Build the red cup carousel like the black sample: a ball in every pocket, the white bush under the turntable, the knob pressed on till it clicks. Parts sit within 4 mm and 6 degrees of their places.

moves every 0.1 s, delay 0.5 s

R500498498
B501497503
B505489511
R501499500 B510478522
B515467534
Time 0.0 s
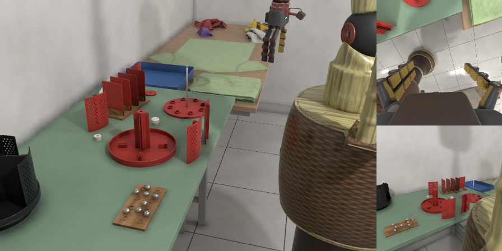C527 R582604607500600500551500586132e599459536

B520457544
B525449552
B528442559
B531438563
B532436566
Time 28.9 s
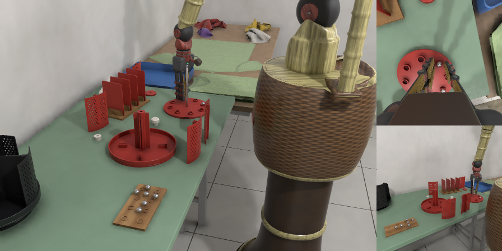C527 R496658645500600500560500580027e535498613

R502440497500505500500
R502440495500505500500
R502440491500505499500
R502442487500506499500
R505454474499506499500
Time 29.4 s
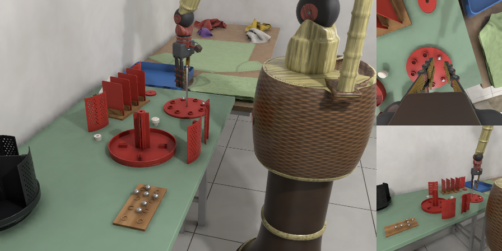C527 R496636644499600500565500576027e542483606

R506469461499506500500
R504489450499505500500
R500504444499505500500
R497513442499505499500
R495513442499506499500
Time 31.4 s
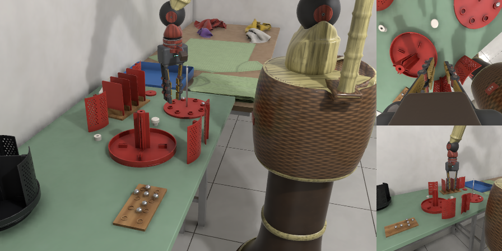C527 R487628553500600501589499546027e542468556

R490513444498505501500
R490512445499505501500
R490513445499505500500
R490513444499506500500
R490513444498506500500
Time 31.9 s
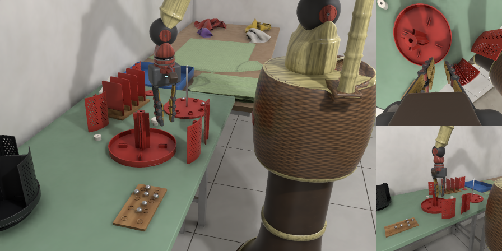C527 R482634528501600501592499538027e535475540

R490513444499505501500
R490513445499505501500
R491513445499505501500
R490513445498506500500
R491514447498505500500
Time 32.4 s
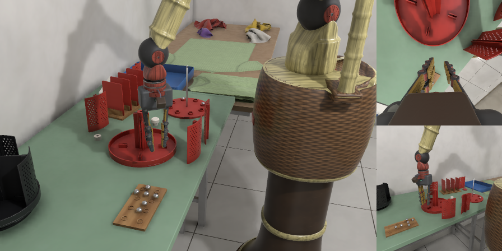C527 R477641499501600501595499530027e529484523

R490514450499505501500
R493513458499504501500
R494511466499504501500
R497509478
R498506488
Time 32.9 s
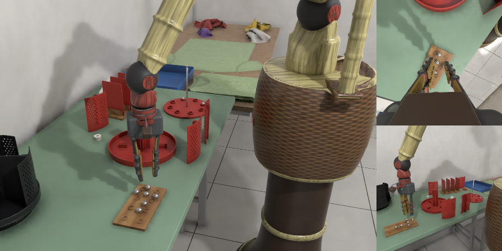C527 R472648472501600501598499521027e526496507

R500502496499501500500
hold
R501499501
hold
hold
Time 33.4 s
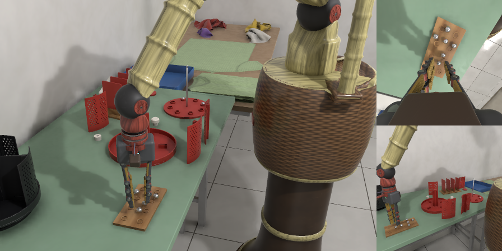C527 R469655456501600501599499516027e524506498

hold
hold
R502497502
R502497503
hold
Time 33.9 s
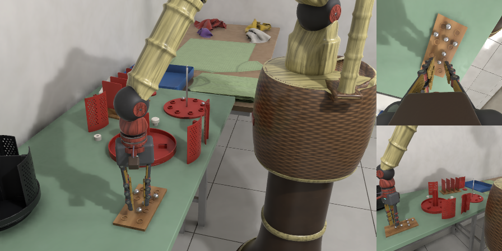C527 R469655456501600500599499515027e524507498

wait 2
R501504500
R502510501500500500482
R502514501
R501512501
R501507501499500501500
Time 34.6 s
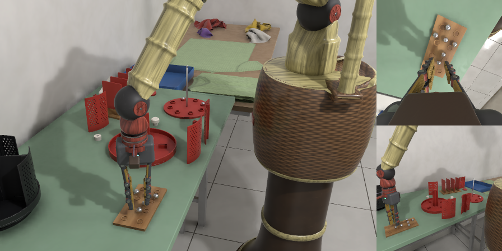C527 R469655456501600500599499515027e524506498

hold
hold
hold
R500498500500500500494
R500498500500500500494
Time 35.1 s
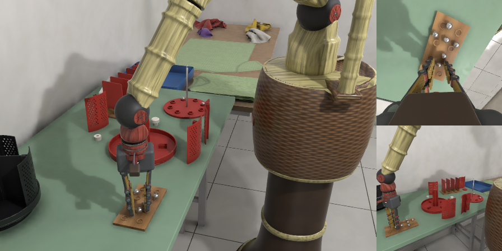C527 R469661456501600500599499515021e523511497

hold
hold
R501492501
R502485503
R505477513
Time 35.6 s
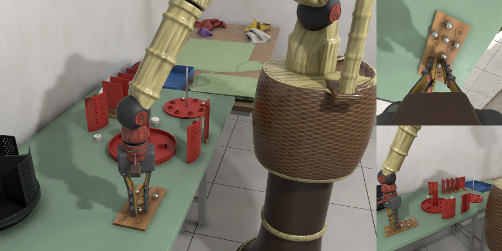C527 R469661456501600500599499515014e523511497

R510476528
R514478542
R517484552
R518489556
R518492557
R518494557
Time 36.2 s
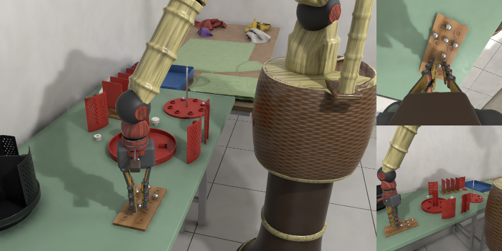C527 R470656459500600500599500515014e525503501

R518495557
R519495557
R518495557
R518495557
R518496557
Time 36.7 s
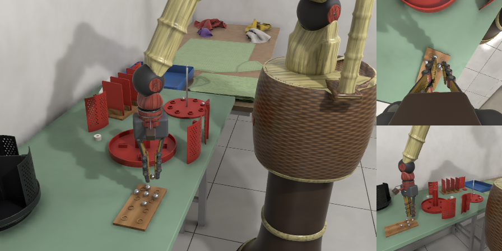C527 R478650485500600499599500515014e528491516

R518496557
R519496557
R519495557
R518495557
R518495558
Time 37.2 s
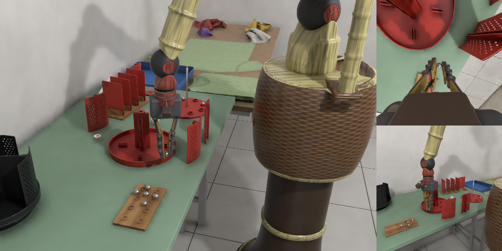C527 R487648513500600499599500515014e530484532

R518496558
R517496558
R517496557
R517496557
R519496558
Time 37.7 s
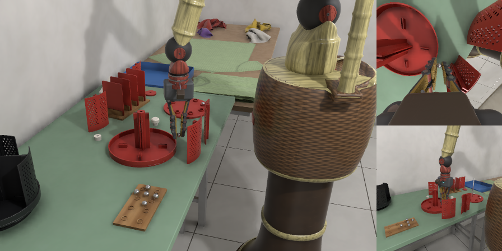C527 R495646541500600499599500515014e533479549

R518495558
R518495558
R517496558
R517496558
R515496558
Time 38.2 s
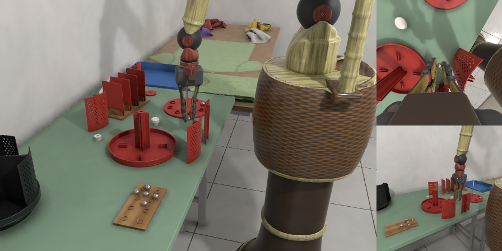C527 R504645572500600499599500515014e538477568

R514496558
R511496559
R507495559501501500500
R500495560
R494498558
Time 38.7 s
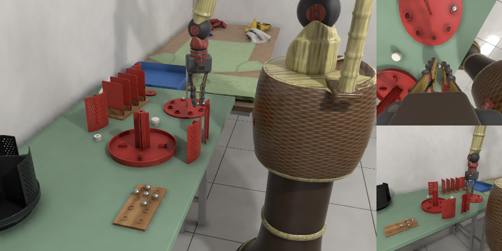C527 R512643598500600498599500515014e545476586

R488508552502500499500
R485520542
R488529527
R493530515
R498524504
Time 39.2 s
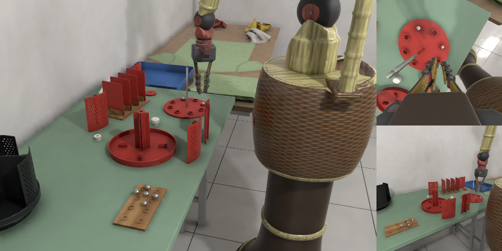C527 R515642627500600498599501514014e549479602

R500514500
R500505499
hold
hold
hold
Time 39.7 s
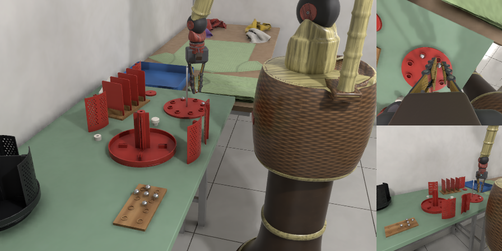C527 R510654643501600499599499514014e543491612

hold
hold
R500499497
hold
Re493498507
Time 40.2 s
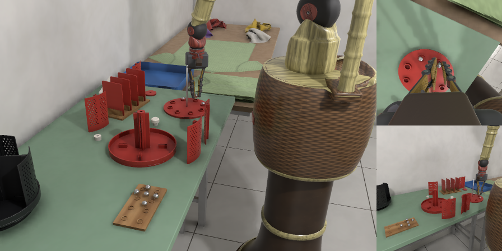C527 R510657643500600500599500514014e543493612

hold
hold
hold
R501501499
R501504500
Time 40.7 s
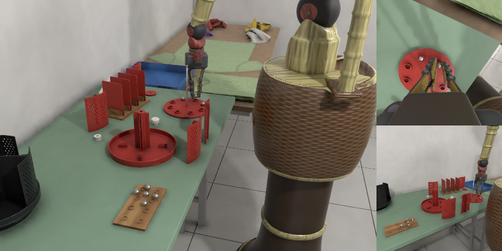C527 R509657642500600500599500514014e542493612

R501506500
R501505500500500500513
R501503499
hold
hold
hold
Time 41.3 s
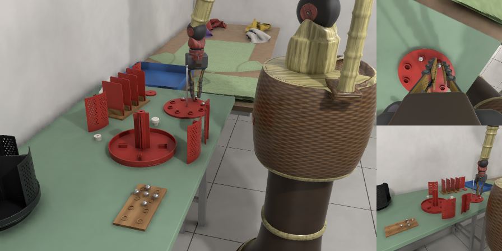C527 R509659643501600500599499514014e541494614

hold
hold
hold
hold
R501493499
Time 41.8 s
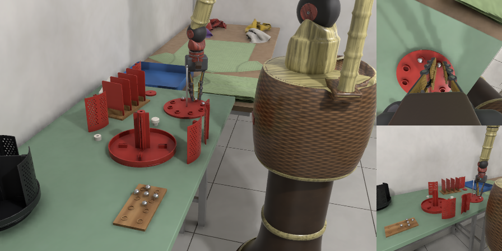C527 R509660643501600500599499514026e541495614

R501485498
R501471498
R503459495
R506450489
R510449480
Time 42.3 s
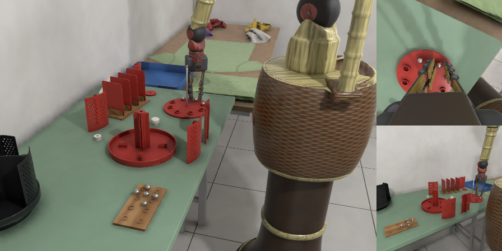C527 R509659643501600499599499514027e541495614

R514461466
R516476454
R512490444
R504494442499500500500
R496497441
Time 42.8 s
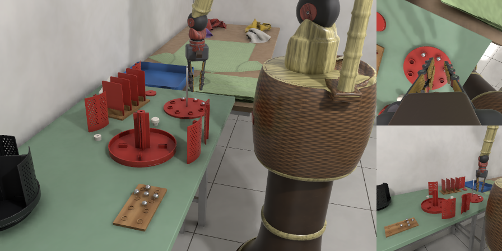C527 R511640639500600500599500514027e549479605

R492497441
R489497440
R488496441
R486496442
R485496442
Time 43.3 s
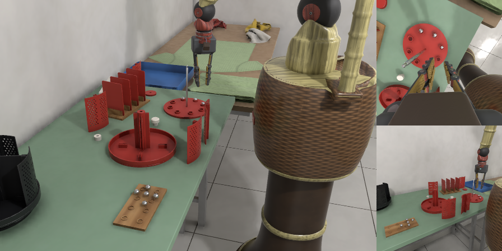C527 R515634616500600500599500514027e552469589

R484497442
R483496442
R483497443
R483496443
R484496443
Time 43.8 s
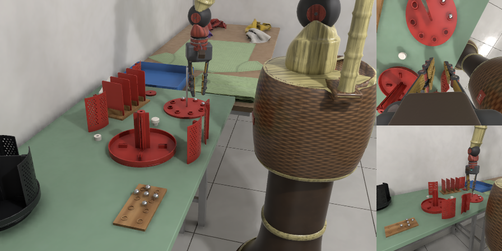C527 R509633587501600501599499514027e548467572

R484496443
R483497443
R483497443
R483497443498499500500
R484496443
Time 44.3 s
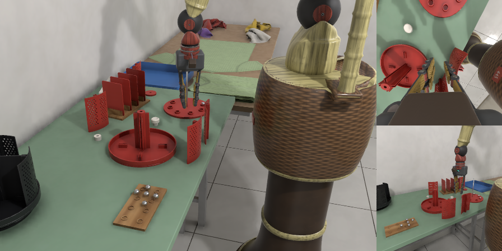C527 R501631559500600501599499514027e544467556

R483496444
R483496444
R483496444
R484497443
R484497443
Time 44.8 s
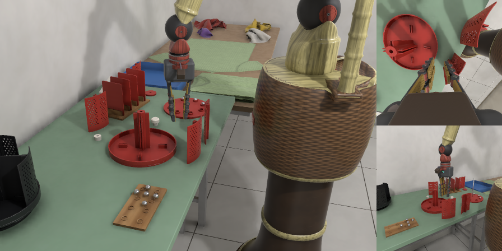C527 R492630530501600501599499515027e541469540

R484499444
R483502444
R484508445
R485516447
R486524452
